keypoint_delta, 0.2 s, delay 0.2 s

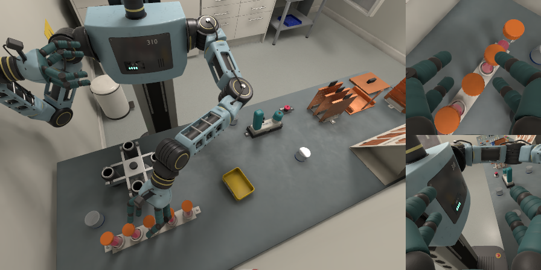R -336 354 480, 90 16 41, 35 29 -89, 85, tips 19 -51 131, 19 51 131, -19 51 131, -19 -51 131. L -142 593 105, -37 71 -60, -85 0 52, 49, tips 19 32 131, 19 -33 131, -19 -34 131, -19 34 131. Base. Camera 1541, 3 82 57, 100 -4 0

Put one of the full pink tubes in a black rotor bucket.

R500500500502501496499499504t500500500i500500499m500500499r500500499 L500516500509501496494500505t500496500i500507499m500506500r500493499
